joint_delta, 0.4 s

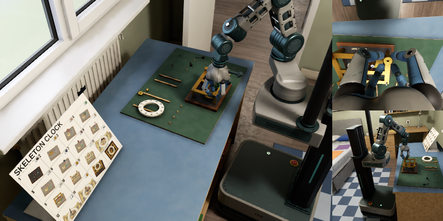R joints 60 -110 16 120 1 43 0, 371 112 111, 0 0 -100, 64 76 0, 32, tips 0 -25 157, 26 0 157, 0 26 157, -26 0 157. Torso joints 525. Base. Camera -13 1253 1139, 35 -62 -70, -87 -49 0

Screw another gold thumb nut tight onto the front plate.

R480518493509498499018499t500500500i500500500m500500499r499500500 B500500500
